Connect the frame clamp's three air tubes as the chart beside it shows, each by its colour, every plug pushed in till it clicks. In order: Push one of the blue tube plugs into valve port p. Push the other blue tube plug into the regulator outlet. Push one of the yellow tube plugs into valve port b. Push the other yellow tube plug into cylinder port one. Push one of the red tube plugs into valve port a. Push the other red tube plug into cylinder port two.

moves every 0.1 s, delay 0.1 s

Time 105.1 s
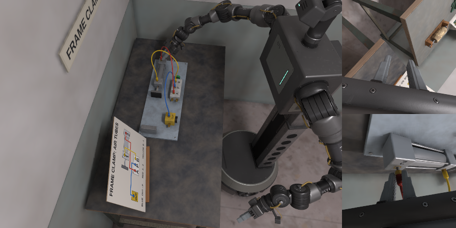C558 R485822566437568463551500414013e583741585 L581811303433566468448426457034e691767340

R502513502
R502514502
R503515502
R502513502
R502512501
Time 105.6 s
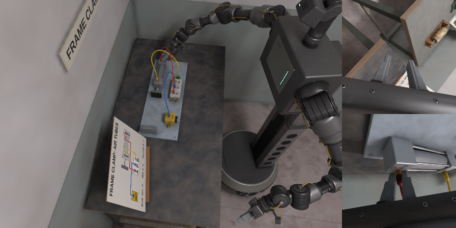C558 R485823566436566462551500414013e583742584 L581811303433566468448426457034e691767340

R501513501
R500512500
R500507500
R500502500
R500499500
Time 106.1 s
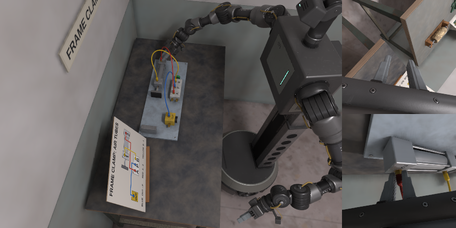C558 R485823566437568463551500414013e582742584 L580811303433566468448426457034e691767340

R500498500
hold
R500499500
R500499500500500500500
hold
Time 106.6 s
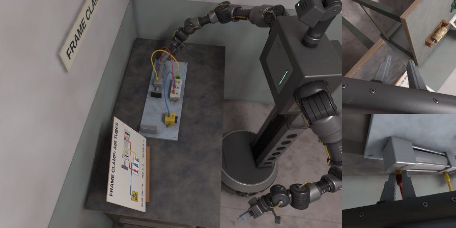C558 R485823566438569463551500414013e582741584 L580810303433566468448426457034e691767340

hold
R500499500500500500506
hold
R501499501500500500515
hold
R507498504500500500506
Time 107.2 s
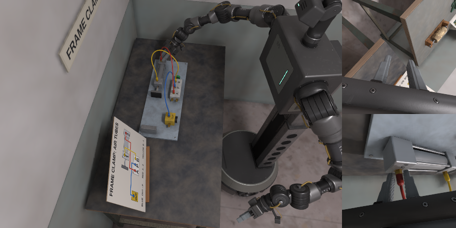C558 R485823566438569463551500414027e582741584 L580811303433566468448426457034e691767340

R517494510
R525488515e524485523
R529481517e527478526
R531477518
R533474519
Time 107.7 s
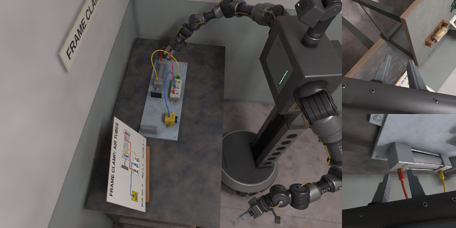C558 R494818572438569463551500414033e591735593 L580810303433566468448426457034e691767340

R536476521500499500503
R539483523
R538492522
R531498518499500500500
R519500512
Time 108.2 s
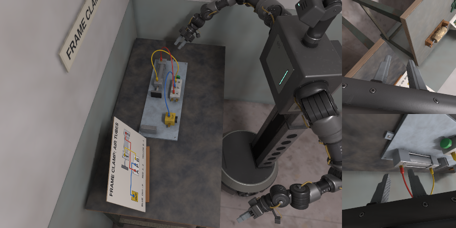C558 R515808584438569463551500414036e610720605 L580810303433566468448426457034e691767340

R508501505
hold
hold
hold
hold
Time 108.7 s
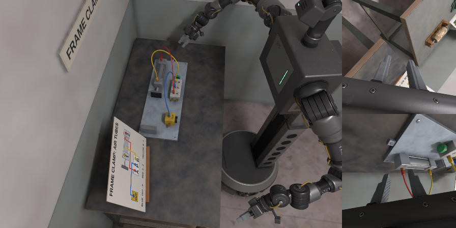C558 R518808586438569463551500414036e611719606 L580811303433566468448426457034e691767340

hold
hold
hold
hold
hold
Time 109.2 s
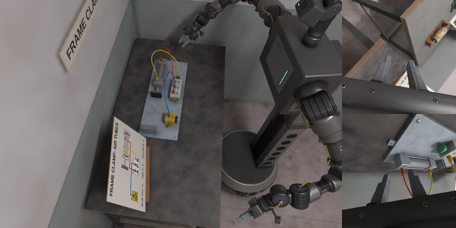C558 R518808586438569463551500414036e611719606 L580811303433566468448426457034e691767340

hold
hold
hold
hold
hold
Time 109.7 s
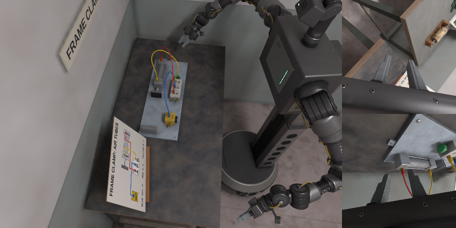C558 R518808586438569463551500414036e611719606 L580811303433566468448426457034e691767340

done
